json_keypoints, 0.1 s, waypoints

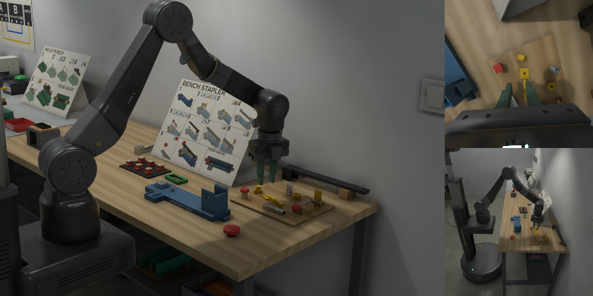R 587 -186 76, 2 6 -100, 96 -28 0, 28. Base. Camera -596 -1212 668, 67 68 -30, 72 -70 2
{"arm": {"points": [585.3, -192.8, 195.8, 564.2, -178.9, 76.0, 610.1, -192.5, 76.0]}, "base": [0.0, 0.0, 0.000]}

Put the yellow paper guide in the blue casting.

{"arm": {"points": [592.4, -199.3, 192.1, 570.7, -188.6, 72.1, 616.3, -203.1, 72.1]}, "base": [-0.1, 0.4, -0.001]}
